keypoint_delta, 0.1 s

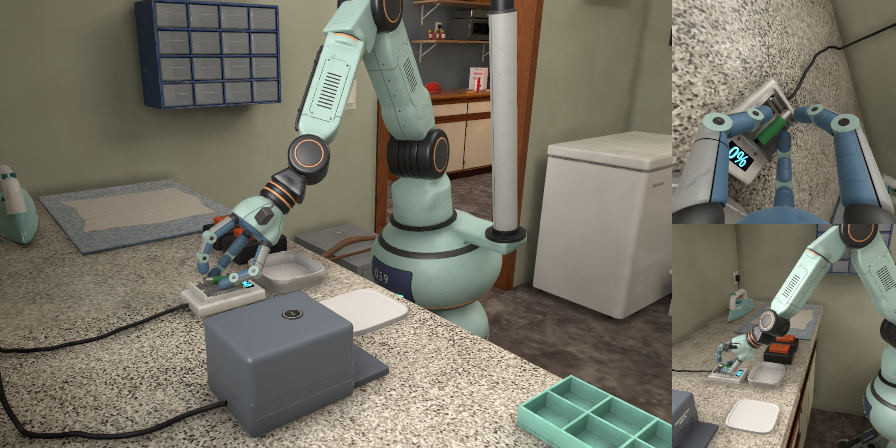R -199 348 826, -60 67 -43, -78 -37 51, 29, tips 0 -24 145, 18 11 145, -19 11 145. Camera 399, 0 30 95, 100 0 0

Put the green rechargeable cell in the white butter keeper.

R500501500497499501504502496t500500500i501500501m500500500
